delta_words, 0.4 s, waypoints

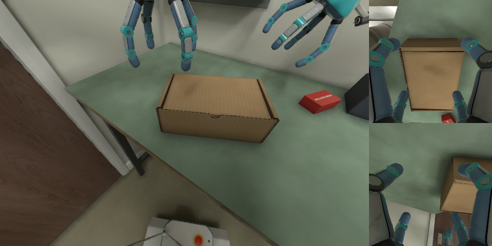R 236 113 352, -45 88 16, -70 -24 -68, 99, tips 0 -56 123, 57 0 123, 0 57 123, -56 0 123. L -35 99 268, 0 100 -1, -60 1 80, 108, tips 0 61 123, 60 0 123, 0 -61 123, -62 0 123. Base. Head 8 48. Camera 1061, 0 74 67, 100 0 0

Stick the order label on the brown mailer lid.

R right 31 up 25 near 24 tipaway 2 tipright 4 close 1t500500500i500500500m500500500r500500500 L left 32 up 8 away 16 tipaway 0 close 27t500492501i487500501m500512501r512500501 B500500500 E500500
